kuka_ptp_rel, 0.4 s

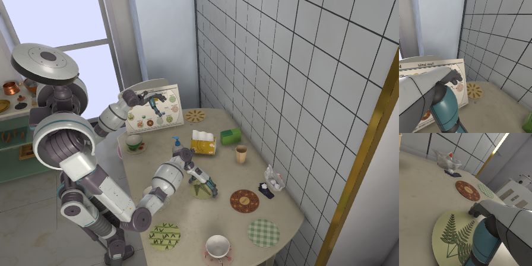R joints 31 19 -44 96 -10 -103 92, 613 -136 6, -1 -2 -100, 57 -82 2, 119, tips 21 -31 142, 30 147 143, 6 149 143. L joints 2 14 18 134 2 -78 74, 547 413 255, 61 -26 -74, -40 -92 0, 119, tips 21 31 141, 30 -147 142, 6 -147 143. Torso joints 555. Base. Camera 229 -1295 1441, 24 73 -64, 94 -35 -4

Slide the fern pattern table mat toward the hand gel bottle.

R: PTP_REL {A1 -3.87, A2 1.67, A3 -6.17, A4 8.80, A5 -1.73, A6 2.73, A7 -5.81}
